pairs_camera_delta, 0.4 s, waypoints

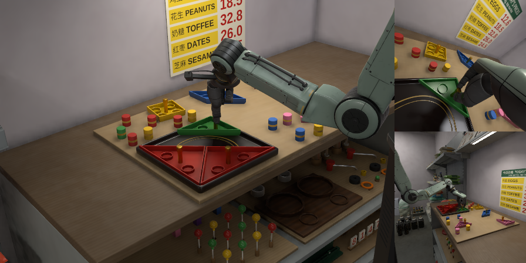R 54 -48 1503, 0 86 51, -1 -51 86, 4, tips 19 40 149, 21 73 150, 9 53 78, -13 51 69. Base. Camera 726, -4 -89 -46

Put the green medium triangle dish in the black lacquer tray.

position x=+0 y=+1 z=+0 grip=+6 thumb thumb_x=+1 thumb_y=-4 thumb_z=+0 index index_x=+0 index_y=+3 index_z=+0 middle middle_x=+0 middle_y=+0 middle_z=+1 ring ring_x=+0 ring_y=+0 ring_z=+1 | base forward=+0 left=+0 turn_left=+0.0
